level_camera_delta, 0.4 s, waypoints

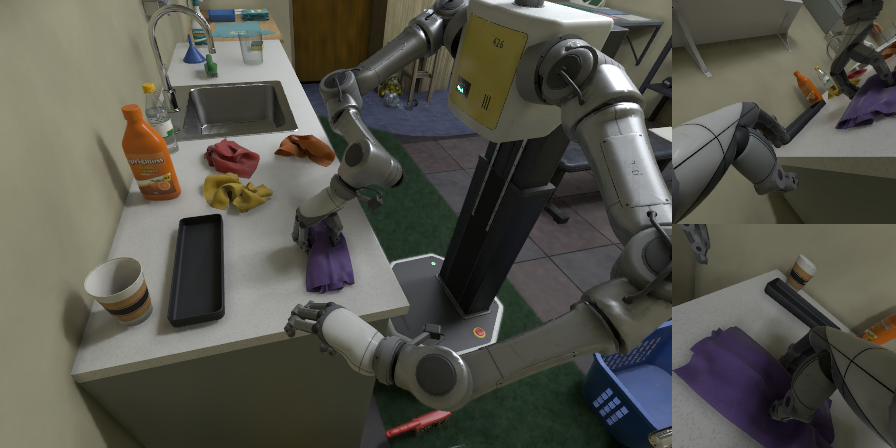R -29 573 573, 0 100 0, -97 0 -25, 40, tips 12 11 134, 25 68 136, 7 67 135, -12 64 132. L -23 548 329, -54 79 31, 68 62 -39, 50, tips 13 -18 134, 25 -84 136, 7 -83 135, -11 -84 131. Base. Camera 1505, 2 66 75, 100 -3 0

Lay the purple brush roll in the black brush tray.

R500498500500500500484t502521498i499490497m500495498r500496499 L500500500500500500499t500500500m500500500r500500500 B500500500
